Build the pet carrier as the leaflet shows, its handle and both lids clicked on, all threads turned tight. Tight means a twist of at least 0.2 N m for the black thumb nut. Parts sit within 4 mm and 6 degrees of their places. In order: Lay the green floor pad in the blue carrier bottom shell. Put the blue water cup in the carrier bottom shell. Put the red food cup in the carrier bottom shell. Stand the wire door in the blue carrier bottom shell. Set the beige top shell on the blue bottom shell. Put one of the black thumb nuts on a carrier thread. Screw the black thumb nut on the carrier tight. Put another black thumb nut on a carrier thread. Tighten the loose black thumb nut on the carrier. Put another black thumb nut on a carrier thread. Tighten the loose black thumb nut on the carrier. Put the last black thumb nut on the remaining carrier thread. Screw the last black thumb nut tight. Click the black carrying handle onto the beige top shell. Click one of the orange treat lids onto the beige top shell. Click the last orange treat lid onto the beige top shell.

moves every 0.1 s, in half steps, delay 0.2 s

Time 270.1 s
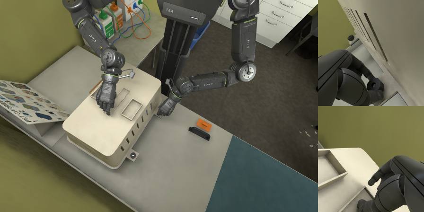C563 R466652319495595470484469406018t513519604i512561605m506537562r492534555l482533550e428609416 L524689336484599501558509581009t514476604i513445605m506462553r492465548l482465543e617637373

L500500500500544500500
L500500500500546500500
L498498500500548500500
L500498500502548500500
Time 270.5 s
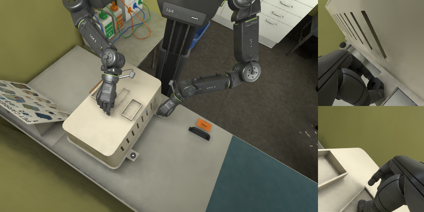C563 R467652319495595470484469406018t512519604i512561605m506537562r492534555l482533550e428609416 L524689336485599505576509564009t516476604i512445605m506462553r491464547l482465543e619631368

L500498500502548500500
L500498500502548500500
L500498500500548500500t501470486i506531485e480438449
Rt499484500 L500498498500548500500
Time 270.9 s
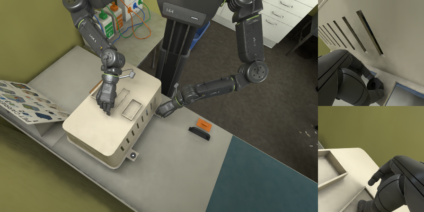C563 R467652319495595470484470406018t512518604i512561605m506537562r492534555l482533550e428608416 L524689336486599509590508544009t516475604i512444605m506462553r491464547l482465543e619623360

L500498498500548500500
L500498498500548500500
L498498498500548500500
L498498500500544500500
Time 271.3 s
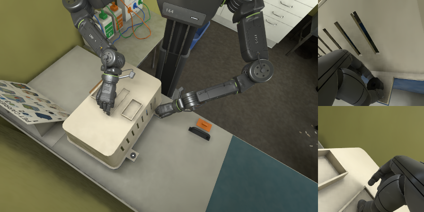C563 R466652319495595470484469406018t513519604i512561605m506537562r492534555l482533550e428609416 L524689336490599512598508518009t516475604i513444605m506462553r491464547l482465543e615615354

Rt498484501 L498498500502540502500t499470486
L500498500502528502500
hold
Rt498485502
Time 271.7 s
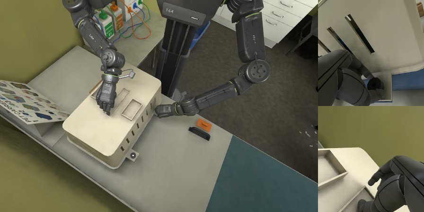C563 R466652319495595470484469406018t513519603i512561605m506537562r492534555l482533550e428609416 L524689336492599515599509494009t516475604i512444605m506462553r491464547l482465543e611617354

hold
hold
hold
L498498500500496500500t499484495i503517494
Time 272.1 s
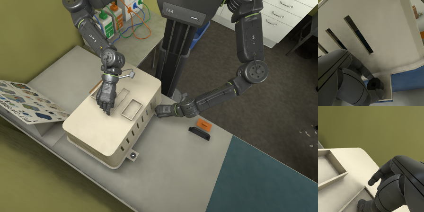C563 R467652319495595470484469406017t513519605i512561605m506537562r492534555l482533550e428609416 L524689336492599515599509493009t515475604i512444605m506462553r491464547l482465543e611618354

L498498502500488500500t501500500i500501500
L500500500498468498500t500501500i500499500
L502500500498446498500t500501500i500498500
L500500504500430500500t500501500i500498500e530490504
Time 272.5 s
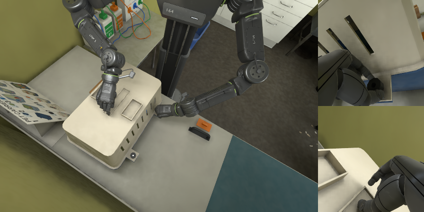C563 R467652319495595470484469406017t513519605i512561605m506537562r492534555l482533550e428609416 L524689336492599514600508500012t516477604i512443605m506462553r491464547l482465543e612617354

L498500506502424502500t500502500i500498500
Rt498484500 L496500506502418502500t499505500i500496500m500501503r500500502l500500501
L498498500500412502500t498504500m500501506r500501503l500502505
Rt499484500 L498498496498408502500t498503500i500499500m500501506r501503504
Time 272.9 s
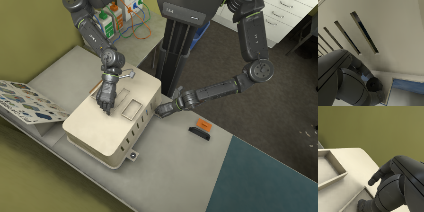C563 R467652319495595470484469406017t512519604i512561605m506537562r492534555l482533550e428608416 L524689337487599510589507545017t515480604i512439605m506463555r491464548l482465544e617619357

L500498496496408500500m500500505r500501505l500501502
L502498496496428500500t499501500m500500504l501500501
Lr500500503l501500501
Lr500500502
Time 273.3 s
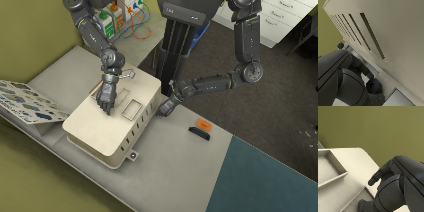C563 R467652319495595470484469406017t513519604i512561605m506537562r492534555l482533550e428609416 L524689336484599502560508580019t513482604i512438605m506464561r491466553l482467547e618633369

Ll500500501
L500502500500498500500r500500501l500500502
hold
hold
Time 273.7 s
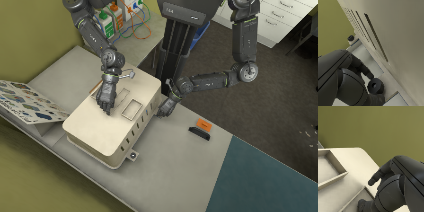C563 R467652319495595470484469406018t513519604i512561605m506537562r492534555l482533550e428609416 L524689336483599501556509582019t513483604i512438605m506464562r492466555l482467549e617635371

L498500500t499496500i500505500
Lt500490500i501511500
Lt500497500i501504500
Lt501488497i502513496m500500499r500500499l500500499
Lt502477491i504523490m500500497r500500497l500500498
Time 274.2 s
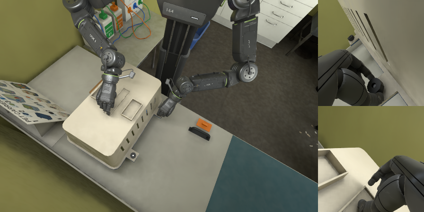C563 R467652319495595470484469406018t513519604i512561605m506537562r492534555l482533550e428609416 L524689336483599501556509582011t513478604i513444606m506464562r492466555l482467550e617635371

Lt504468486i506531485l501500498
Li505530485m500500497l501500498
Li504530485m500500497r500500498l501499498
Lr500500498
Lt504469486m500500497r500500498l500500498
Rt499485502
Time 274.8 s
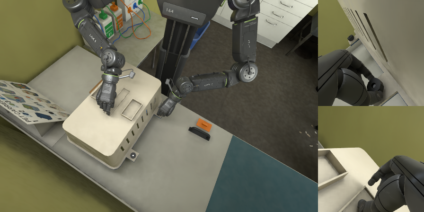C563 R467652319495595470484469406018t513519604i512561605m506537562r492534555l482533550e428609416 L524689336483599501556509582009t513476604i513445605m506464556r492466551l482467546e617635371

Lm500500497r500500498l500500498
hold
L500500500500510500500
L500500498500522500500m500499499r500499498l500499499
Rt499484500 L500500498500534500500
L498500498500542500500
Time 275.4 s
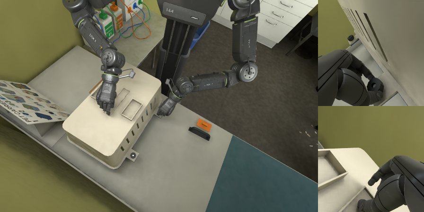C563 R467652319495595470484469406017t513519605i512561605m506537562r492534555l482533550e428608416 L524689336483599501558509581009t513476604i513445605m506463554r492466549l482466544e618634370

L498500500500546500500
L498500500500548500500
L498500500500548500500t500469486r499499499l500499499
L498500502500548500500
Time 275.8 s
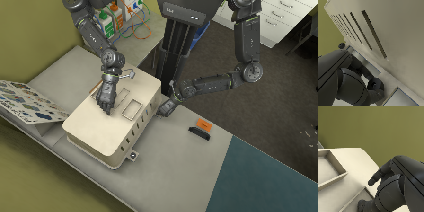C563 R467652319495595470484469406018t512518604i512561605m506537562r492534555l482533550e428608416 L524689336484599505575509565009t516476604i513445605m506463553r492465548l482466544e619628365

Rt500485501 L498498502500548500500
L498500502502548500500e476430446
L498498500502542500500t497470486i506531485r500499500
L498498500500530500500
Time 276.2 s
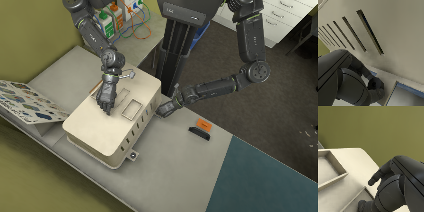C563 R467652319495595470484470406018t512518604i512561605m506537562r492534555l482533550e428608416 L524689336487599509592509539009t517475604i512445605m506463553r491465547l482465543e618619357

Rt500486501 L498498502500522500500
Rt500486501 L498500502500518500500
Rt500486501 L498500504500518500500t494470486
L498498504500518500500e487488491
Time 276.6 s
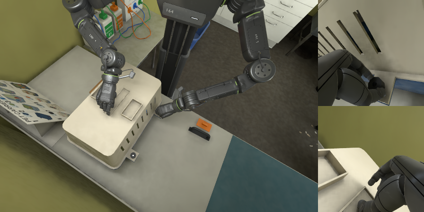C563 R467652319495595470484470406018t513518604i512561605m506537562r492534555l482533550e428609416 L524689335488599511596509525009t519475604i512445605m506463553r491464547l482465543e615613353

L498498504500518498500t492471486
L498500504500518498500
L498498504502518498500
L498498504502518500500t491471486i506532484
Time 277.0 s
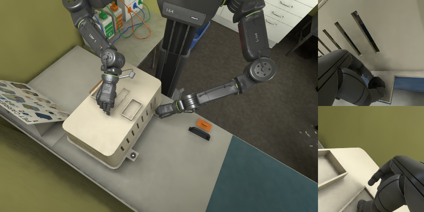C563 R466652319495595470484470406018t513518604i512561605m506537562r492534555l482533550e428608416 L524689335489599512598509516009t520475604i512445605m506463553r491464547l482465543e613611352

L498500504502518500500
Rt500486501 L498500504500520500500
L498498504500524500500t490471486
L498498504500530500500
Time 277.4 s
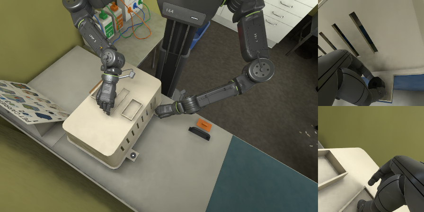C563 R466652319495595470484470406018t513518604i512561605m506537562r492534555l482533550e428608416 L524689335490599513599509509009t520475604i512445605m506463553r491464547l482465543e612613352

R498500500500500500500 L500500502500496500500t489471486
hold
Rt499487501 Lt488470485i506532483
L500498502
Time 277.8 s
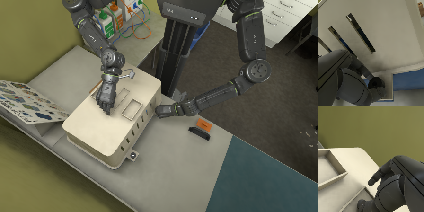C563 R466652319495595470484470406019t513517604i512561605m506537562r492534555l482533550e428608416 L524689335491599514600509503009t520475604i512445605m506463553r491464547l482465543e612614353

Rt499491500
R500504504t499493500 Lt488470485
Rt499494500 L500500500500508500500
Rt499496500 L500500500500512500500
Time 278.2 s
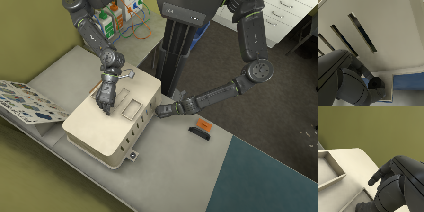C563 R466651319495595470484470406023t513513605i512561605m506537562r492534555l482533550e428608416 L524689335490599513599509507009t518475604i512445605m506463553r491464547l482465543e613614353

Rt499497500 L498500500500518500500
Rt499498500 L498500500500520500500
Rt499499500 L498500502500520500500
R500500502 L500500502500500500500
